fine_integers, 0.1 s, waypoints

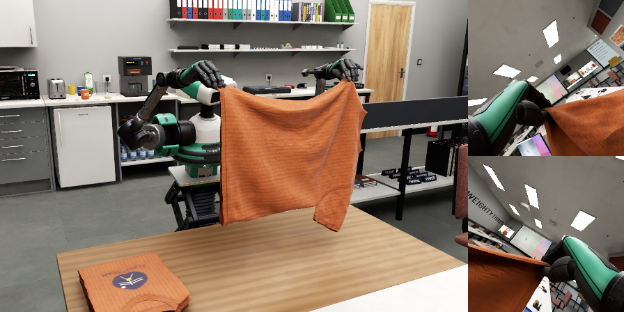R 709 -212 667, 79 36 -49, 45 21 87, 0, tips 15 38 125, 22 51 126, 3 51 126, -12 46 122, -27 49 109. L 628 353 659, 85 -7 -52, -51 8 -85, 0, tips 16 -39 125, 22 -50 126, 5 -47 126, -12 -47 122, -28 -88 110. Base. Camera 1984 -768 819, -87 41 -26, 43 90 1
70937,-21249,66689,12534,19565,11405,0,1476,3788,12524,2211,5076,12583,332,5087,12637,-1229,4646,12191,-2718,4927,10930,62785,35328,65857,-15101,16958,-9230,0,1563,-3940,12486,2228,-5043,12572,472,-4727,12557,-1211,-4685,12181,-2775,-8770,10971,0,0,0

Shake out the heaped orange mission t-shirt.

70610,-21252,66818,12464,19513,11435,0,2003,7769,10380,1872,2740,11401,492,3886,11959,-1229,4641,12192,-2707,4954,10928,62544,35378,66022,-15121,16934,-9407,0,2030,-7680,10464,1837,-2968,11542,502,-3668,11966,-1215,-4746,12152,-2774,-8845,10979,0,0,0
